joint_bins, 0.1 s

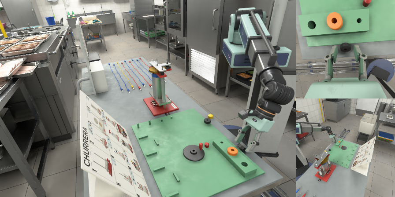R joints -88 75 93 93 -25 -64 68, 160 673 26, 39 21 -90, 48 -88 0, 47. Torso joints 703. Base. Camera 372 1265 568, 22 -84 -49, -97 -20 -9

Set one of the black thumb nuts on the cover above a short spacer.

128 128 128 128 128 128 128 126 128 128 128 128
